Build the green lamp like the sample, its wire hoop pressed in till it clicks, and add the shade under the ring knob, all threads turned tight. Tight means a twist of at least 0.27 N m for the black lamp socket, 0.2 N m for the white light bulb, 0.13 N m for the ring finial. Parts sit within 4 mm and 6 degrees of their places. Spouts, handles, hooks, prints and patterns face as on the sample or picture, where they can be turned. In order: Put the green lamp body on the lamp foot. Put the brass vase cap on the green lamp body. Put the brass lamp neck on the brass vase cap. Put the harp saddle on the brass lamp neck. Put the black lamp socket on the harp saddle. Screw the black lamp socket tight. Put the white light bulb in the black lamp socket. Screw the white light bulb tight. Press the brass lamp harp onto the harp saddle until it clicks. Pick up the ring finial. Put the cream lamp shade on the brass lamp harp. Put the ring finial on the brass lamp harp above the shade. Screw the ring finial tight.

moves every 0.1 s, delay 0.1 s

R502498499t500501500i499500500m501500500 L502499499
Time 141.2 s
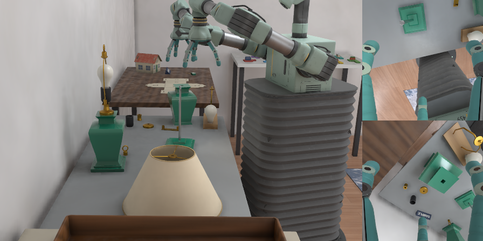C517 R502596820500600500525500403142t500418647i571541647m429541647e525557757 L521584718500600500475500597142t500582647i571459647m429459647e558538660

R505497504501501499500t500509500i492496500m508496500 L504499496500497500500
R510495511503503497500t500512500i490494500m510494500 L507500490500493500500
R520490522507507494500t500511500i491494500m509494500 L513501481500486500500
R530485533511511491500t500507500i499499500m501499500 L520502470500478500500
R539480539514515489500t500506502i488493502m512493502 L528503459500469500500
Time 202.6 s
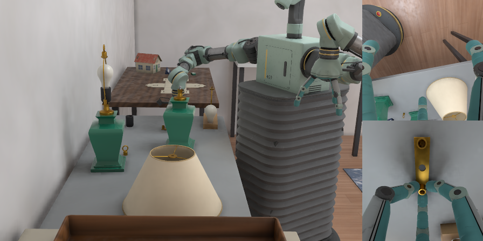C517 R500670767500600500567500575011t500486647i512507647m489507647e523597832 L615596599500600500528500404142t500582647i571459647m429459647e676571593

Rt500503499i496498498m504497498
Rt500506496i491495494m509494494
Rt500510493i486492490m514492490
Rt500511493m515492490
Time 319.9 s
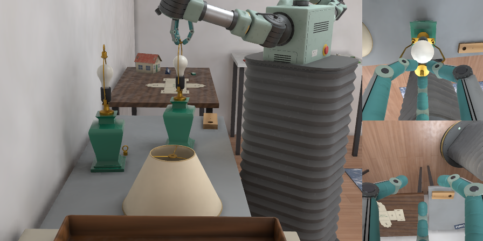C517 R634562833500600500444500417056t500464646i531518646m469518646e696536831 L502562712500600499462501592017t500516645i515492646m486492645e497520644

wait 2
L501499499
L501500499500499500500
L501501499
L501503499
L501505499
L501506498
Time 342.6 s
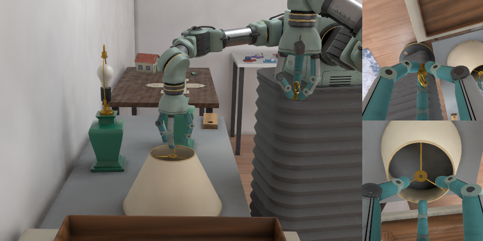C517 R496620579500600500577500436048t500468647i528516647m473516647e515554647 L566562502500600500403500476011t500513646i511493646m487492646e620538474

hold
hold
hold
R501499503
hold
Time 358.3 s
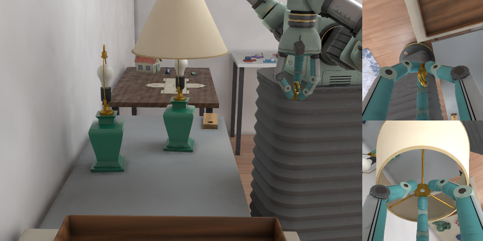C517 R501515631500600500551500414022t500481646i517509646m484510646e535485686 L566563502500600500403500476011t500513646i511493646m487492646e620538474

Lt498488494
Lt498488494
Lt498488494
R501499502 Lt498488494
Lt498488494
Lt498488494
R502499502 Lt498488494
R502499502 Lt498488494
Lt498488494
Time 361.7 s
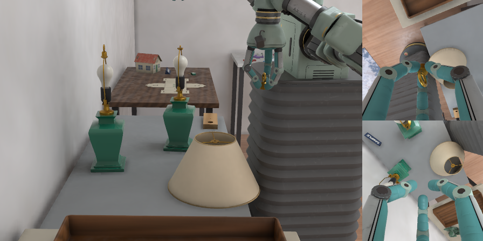C517 R497516665501600502544501410022t500481647i517509647m484510646e538485719 L552563531500600500401500485011t500513646i511493646m487492646e603537501

R511500501499499501500t500492500i507504500m493504500 Lt498488494
R510507488500497500500 Lt498488494
R510521479500495500500 Lt498488494i483506490
R510532477500492500500 Lt498488494
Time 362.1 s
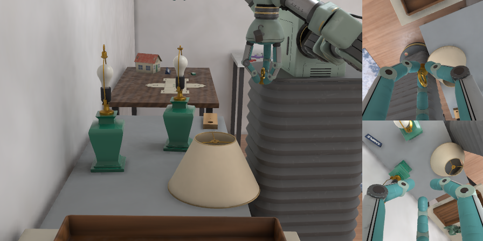C517 R499517670500600500544500410033t500475647i521512646m479512646e538485721 L553561536500600499401499485011t500513646i511493646m487492646e604537502

R514543476500490500500 Lt498488494
R519548476499488500500 Lt498488494
R523552474499487500500 Lt498488494
R525553470499487500500 Lt498488494
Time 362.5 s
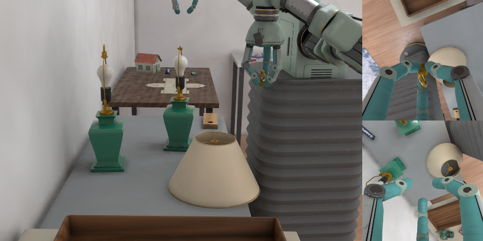C517 R503529661500600500553500415038t500473647i523513647m477514646e531493722 L552562534500600499401500485011t500513646i511493646m487492646e603537501

R525553467499487500500 Lt498488494
R523553466499487499500 L501499499t498488494
R522554467499486499500 Lt498488494
R522554469499486499500 Lt498488494
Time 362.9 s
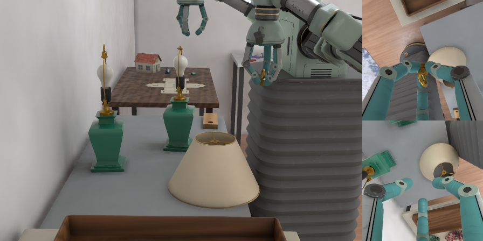C517 R510547650500600500565500424038t500473647i523513647m477514646e523505718 L553562534500600499401500485011t500513646i511493646m487492646e604537501

R523554470499486500500 Lt498488494
R523553470499487500500 Lt498488494
R523553469499487500500 Lt498488494
R522554469499487500500e487542467 Lt498488494
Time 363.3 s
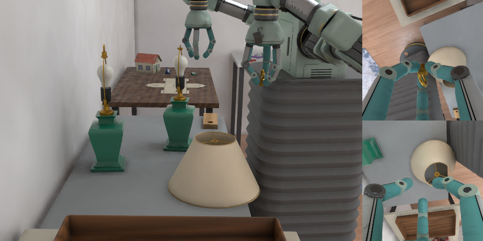C517 R517565640501600499577499436038t500473647i523513647m477514646e517517710 L552562534500600499401500485011t500513646i511493646m487492646e603537501

R521555470499488500500 Lt498488494
R520557473499490500500 Lt498488494
R518557476499492500500 Lt498488494
R516557479499493500500 Lt498488494
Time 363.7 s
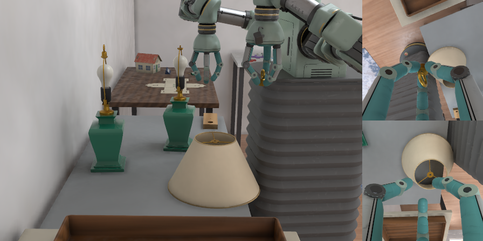C517 R523582630501600499584499446038t500473647i523513647m477514646e513530699 L552562534500600499401500485011t500513646i511493646m487492646e603537501

R514557482500495500500 Lt498488494
R512557485500496500500 Lt498488494
R510554487 Lt498488494
R509550490 Lt498488494
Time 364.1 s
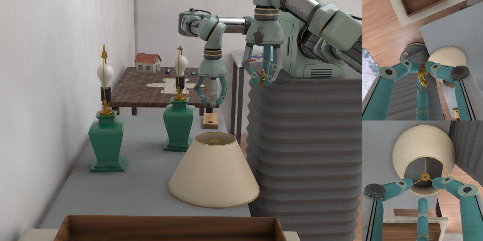C517 R528603622501600499588498453038t500473647i523513647m477514646e512544692 L552562534500600499401500485011t500513646i511493646m487492646e603537501

R507540493 Lt498488494
R505530496 Lt498488494
R503517498 Lt498488494
Lt498488494i483506491
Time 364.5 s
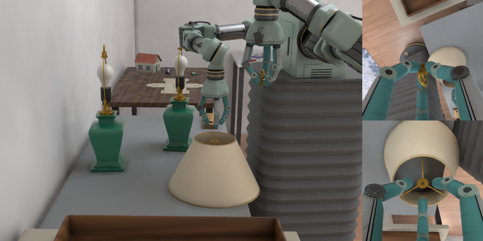C517 R530618619501600499589498454038t500473647i523513647m477514646e513554688 L552562534500600499401500485011t500513646i511493646m487492646e603537501

Lt498488494
Lt498488494
Lt498488494
Lt498488494
Lt498488494
Lt498488494
Lt498488494
R500498500 Lt498488494
Lt498488494
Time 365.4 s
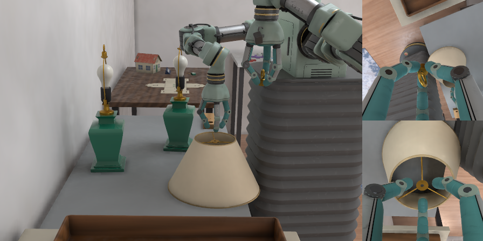C517 R531620618501600499589498454038t500473647i523513647m477514646e513556687 L552562534500600499401500485011t500513646i511493646m487492646e603537501

Lt498488494
Lt498488494
Lt498488494
Lt498488494
R502500500 Lt498488494
R502504495500499501500 Lt498488494
R503510491 Lt498488494
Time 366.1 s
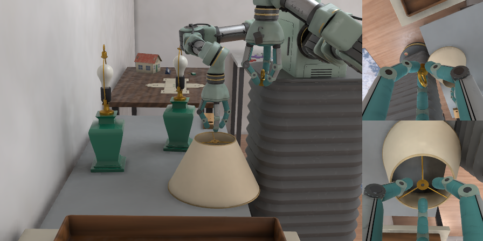C517 R530620618501600499589498454038t500473647i523513647m477514646e513555687 L552562534500600499401500485011t500513646i511493646m487492646e603537501

R503518488501498501500 Lt498488494
R502523490501499501500 Lt498488494
R502526494 Lt498488494
R501525498 Lt498488494
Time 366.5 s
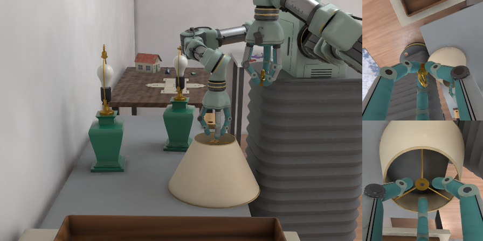C517 R531627614500600500589500455038t500473647i523513647m477514646e514558683 L552562534500600499401500485011t500513646i511493646m487492646e603537501

R501520500 Lt498488494
R501513501 Lt498488494
R501506501 Lt498488494
Lt498488494
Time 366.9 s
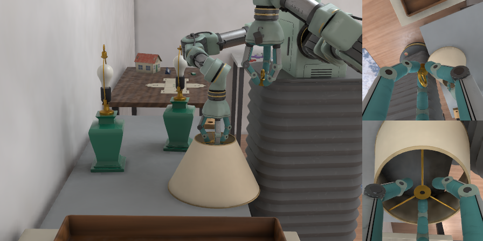C517 R531633614500600500589500455038t500473647i523513647m477514646e515563682 L552562534500600499401500485011t500513646i511493646m487492646e603537501

Lt498488494
R501499501 Lt498488494
Lt498488494
Rt500503500i498499500m501499500 Lt498488494
Rt500506500i496498500m504497500 Lt498488494
Ri496498500 Lt498488494
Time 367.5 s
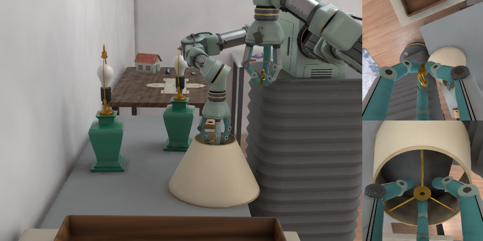C517 R531634614500600500589500455036t500475647i523513647m477513646e516564682 L552562534500600499401500485011t500513646i511493646m487492646e603537501

Rt500505500i496498500m504498500 Lt498488494
Ri496498500m504498500 Lt498488494
Rt500504498i496498498m504498498 Lt498488494
Rt500501500i499499500m501499500 Lt498488494
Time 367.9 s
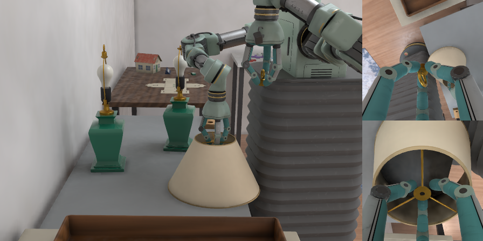C517 R531634614500600500589500455025t500481647i518510647m482510646e516564682 L552562534500600499401500485011t500513646i511493646m487492646e603537501

Rt500502499i498499499m502499499 Lt498488494
Rt500505498i494497498m505497498 Lt498488494m518512488
Rt500508497i490494496m509494496 Lt498488494
Ri491495496m508495496 Lt498488494
Ri494496497m506496497 Lt498488494
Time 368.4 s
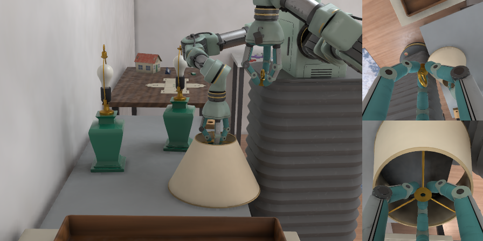C517 R531634614500600500589500455012t500486644i512507644m488507644e516564682 L552562534500600499401500485011t500513646i511493646m487493646e603537501

Rt500501500i499500500m502499500 Lt498488494m519511488
Rt500499501i503502502m498501502 Lt498488494
R501496501t500498501i504502502m497502502 Lt498488494
R501494501t500499501i504502502 Lt498488494i483506490
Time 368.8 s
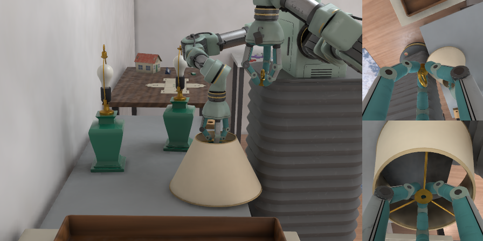C517 R531634614500600500589500455010t500487645i511506644m489506644e516564682 L552562534500600499401500485011t500513646i511493646m487492646e603537501

R500492501t500499501i502501501 Lt498488494
R500490501t500499501m499501501 Lt498488494
R498488501 Lt498488494
R497487501 Lt498488494
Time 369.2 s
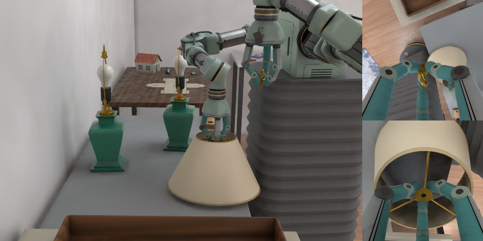C517 R531632614500600500589500455015t500486646i513508646m486508646e515563682 L552562534500600499401500485011t500513646i511493646m487492646e603537501

R496487501i501500500 Lt498488494
R496489502 Lt498488494
R498491501m499500500 Lt498488494
R499494501t500499500 Lt498488494
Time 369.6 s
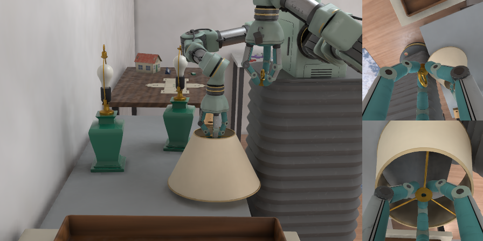C517 R529628614500600500589500455016t500485646i514508646m486509646e515560682 L552562534500600499401500485011t500513646i511493646m487492646e603537501

Lt498488494
Lt498488494
Lt498488494
Lt498488494
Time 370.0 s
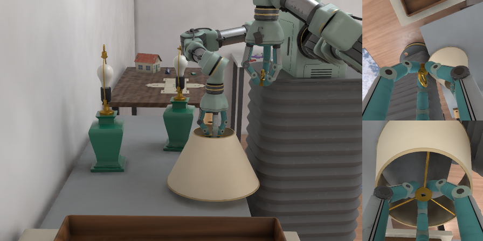C517 R529627614500600500589500455018t500484646i515508646m484509647e515559682 L552562534500600499401500485011t500513646i511493646m487492646e603537501

Lt498488494
Lt498488494
R500495502 Lt498488494
R499491504 Lt498488494
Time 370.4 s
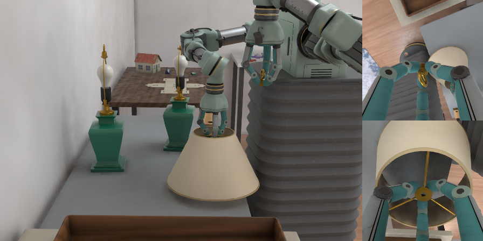C517 R529627614500600500589500455018t500484646i515508646m484509647e515559682 L552562534500600499401500485011t500513646i511493646m487492646e603537501

R496484506 Lt498488494
R494478508 Lt498488494
R492470510 Lt498488494
R491464511 Lt498488494
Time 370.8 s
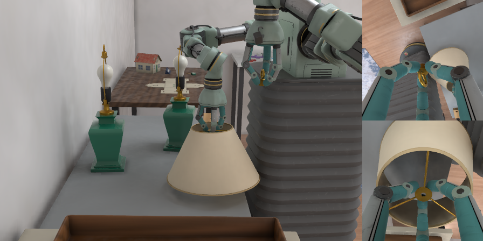C517 R527623615500600500589500455018t500484646i515508646m484509647e514557684 L552562534500600499401500485011t500513646i511493646m487492646e603537501

R489457513 Lt498488494
R487452515 Lt498488494
R486449516 Lt498488494
R485447517 Lt498488494
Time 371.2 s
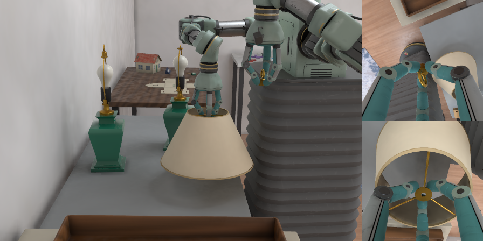C517 R523609619500600500589500455018t500484646i515508646m484509647e513547688 L552562534500600499401500485011t500513646i511493646m487492646e603537501

R486447517 Lt498488494
R486446517 Lt498488494
R488446516 Lt498488494
R489445516 Lt498488494
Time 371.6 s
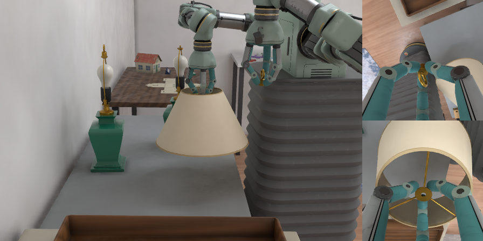C517 R518592625500600500589500455018t500484646i515508646m484509647e513535694 L552562534500600499401500485011t500513646i511493646m487492646e603537501

R491445517 Lt498488494
R492445517 Lt498488494
R493445517 Lt498488494
R495445517 Lt498488494
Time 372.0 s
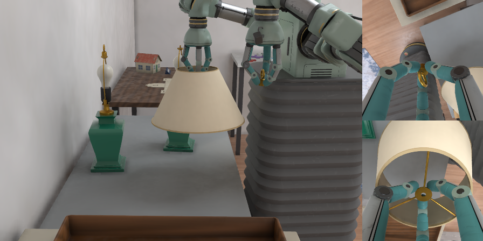C517 R515574630500600499589500455018t500484646i515508646m484509647e515522700 L552562534500600499401500485011t500513646i511493646m487492646e603537501

R496444516 Lt498488494
R498444516 Lt498488494
R498444517 Lt498488494
R498444517e516467507 Lt498488494
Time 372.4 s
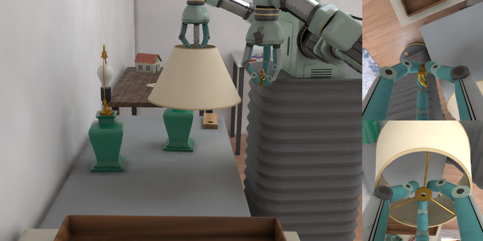C517 R513557635500600499589500455018t500484646i515508646m484509647e519510704 L552562534500600499401500485011t500513646i511493646m487492646e603537501

R498444517 Lt498488494
R498444517 Lt498488494
R499445517 Lt498488494
R499445518 Lt498488494
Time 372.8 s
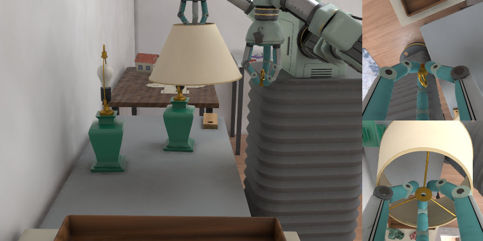C517 R512538640500600499589500455018t500484646i515508646m484509647e525499707 L552562534500600499401500485011t500513646i511493646m487492646e603537501

R498447521500499500500 Lt498488494
R497449526500498500500 Lt498488494
R496457533500497500500 Lt498488494
R495465539500496501500 Lt498488494m519510488
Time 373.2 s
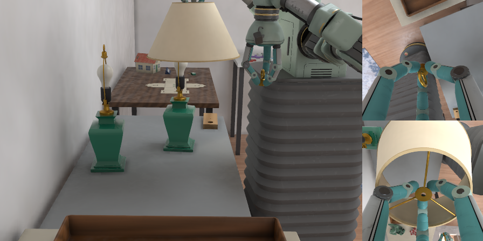C517 R511521647500600499590500456018t500484646i515508646m484509647e533487709 L552562534500600499401500485011t500513646i511493646m487492646e603537501

R494475545500495500500 Lt498488494
R494484548500494500500 Lt498488494
R494491551500494500500 Lt498488494i483507491m519511488
R494496551500493500500 Lt498488494
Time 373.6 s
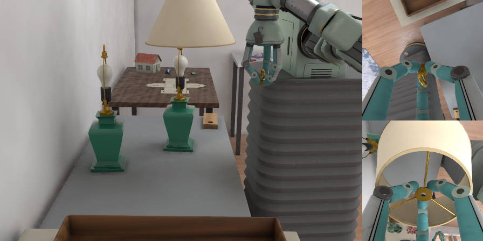C517 R509514661500600499592499461018t500484646i515508646m484509647e540482717 L552562534500600499401500485011t500513646i511493646m487492646e603537501

R494499551501493500500 Lt498488494
R493499551501493500500 Lt498488493
R494500551501493501500 Lt498488493
R494500551500493500500 Lt498488494
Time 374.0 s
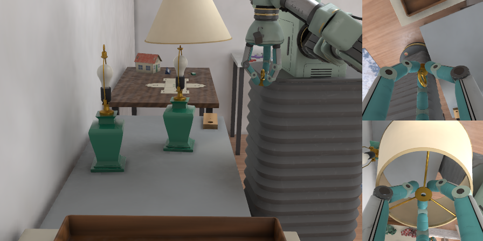C517 R506513677500600500595500469018t500484646i515508646m484509647e544482729 L552562534500600499401500485011t500513646i511493646m487492646e603537501

R494500551500493500500 Lt498488494
R493500551500493500500 Lt498488494
R493499551500493500500 Lt498488494
R493500551500493500500 Lt498488494
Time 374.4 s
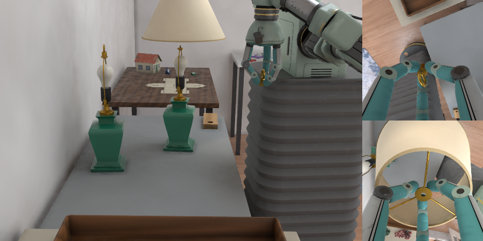C517 R503514694500600500597500477018t500484646i515508646m484509647e549483739 L552562534500600499401500485011t500513646i511493646m487492646e604537501

R494506547500494500500 Lt498488494
R495514542500495501500 Lt498488494
R497526530500496501500 Lt498488494
R499535517 Lt498488494
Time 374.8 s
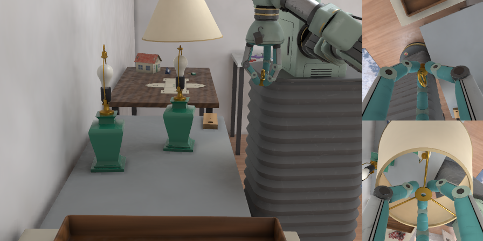C517 R501517709500600499599500483018t500484646i515508646m484509647e553485747 L552562534500600499401500485011t500513646i511493646m487492646e604537501

R500541507 Lt498488494i483506490
R501542502 Lt498488494
R502543500 Lt498488494
R502543500 Lt498488494
